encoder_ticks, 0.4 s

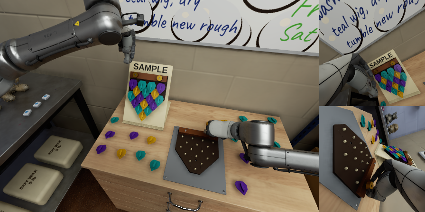R joints 46 67 -80 121 13 -29 12, 589 -197 50, 56 -11 -82, 20 98 0, 9, tips 16 33 134, 16 70 136, 7 48 68, -11 46 60. L joints 74 55 -48 119 61 -97 71, 654 162 362, 0 0 -100, -100 0 0, 5, tips 17 -35 122, 19 -66 124, 7 -47 80, -11 -44 71. Torso joints 733. Base. Camera 137 7 636, 72 7 -69, 9 -100 0
2568,2809,1133,3420,2199,1715,2182,9,16,33,134,16,70,136,7,48,68,-11,46,60,2884,2671,1498,3400,2737,945,2859,5,17,-35,122,19,-66,124,7,-47,80,-11,-44,71,733,0,0,2048

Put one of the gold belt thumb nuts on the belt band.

2564,2810,1134,3425,2195,1712,2183,0,18,45,131,18,57,132,7,48,69,-11,47,61,2885,2671,1498,3400,2737,944,2859,5,17,-35,122,19,-66,124,7,-47,81,-11,-44,71,733,0,0,2048
